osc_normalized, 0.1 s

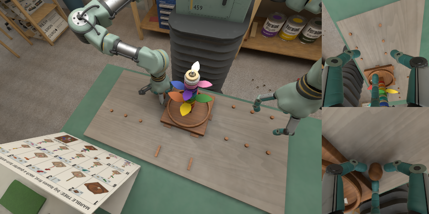R 378 -113 27, -1 0 -100, -90 -43 0, 42, tips 0 -29 132, 25 15 132, -25 14 132. L 437 300 211, 0 0 -100, 97 26 0, 80, tips 0 48 147, 41 -24 147, -42 -24 146. Base. Camera 734 94 684, -40 -25 -88, -37 92 -10

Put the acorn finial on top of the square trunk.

[-0.001, 0.003, -0.001, 0.000, 0.000, 0.000, 0.64, 0.000, 0.050, 0.000, -0.044, -0.025, 0.000, 0.044, -0.025, 0.000, 0.000, 0.000, 0.000, 0.000, 0.000, 0.000, -0.13, 0.000, 0.000, 0.000, 0.000, 0.000, 0.000, 0.000, 0.000, 0.000, 0.000, 0.000, 0.000]
